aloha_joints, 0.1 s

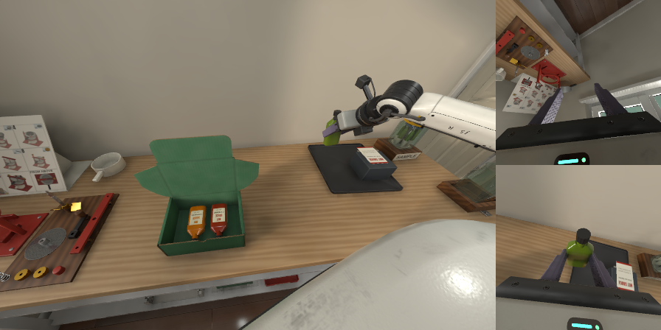R joints 100 100 -97 115 -121 62 39, 468 -568 216, 61 -30 -74, -33 -94 11, 55. L joints 137 102 -98 136 -115 111 -116, 346 522 349, 50 50 -71, -71 71 0, 80. Torso joints 394. Base. Head -27 43. Camera 143 -38 548, 65 -33 -69, -46 -89 0
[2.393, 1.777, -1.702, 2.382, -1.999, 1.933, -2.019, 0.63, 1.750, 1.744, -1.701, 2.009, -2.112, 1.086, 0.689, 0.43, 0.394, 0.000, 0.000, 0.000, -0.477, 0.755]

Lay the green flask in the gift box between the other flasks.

[2.394, 1.778, -1.701, 2.382, -1.998, 1.933, -2.020, 0.63, 1.731, 1.734, -1.638, 2.179, -2.066, 1.256, 0.664, 0.35, 0.394, 0.000, 0.000, 0.000, -0.477, 0.755]
